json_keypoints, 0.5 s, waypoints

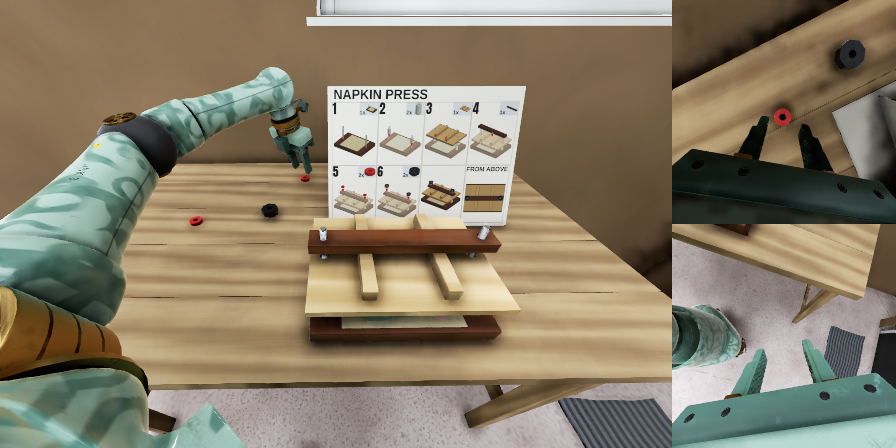R 363 -341 148, 34 25 -91, 87 -45 20, 50. L 679 477 50, 25 -2 -97, -7 -100 1, 43. Base. Head 34 41. Camera 233 48 359, 62 43 -66, 57 -82 0
{"right": {"points": [322.8, -370.7, 257.1, 332.7, -325.0, 141.1, 393.9, -356.3, 155.3]}, "left": {"points": [649.3, 479.4, 166.5, 677.1, 445.5, 50.5, 681.5, 507.9, 50.1]}, "base": [0.0, 0.0, 0.000], "head": [0.601, 0.720]}

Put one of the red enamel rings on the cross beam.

{"right": {"points": [322.6, -370.6, 257.2, 332.5, -324.9, 141.3, 393.7, -356.2, 155.4]}, "left": {"points": [660.3, 479.2, 131.5, 689.0, 447.7, 15.5, 693.1, 506.2, 15.5]}, "head": [0.598, 0.721]}
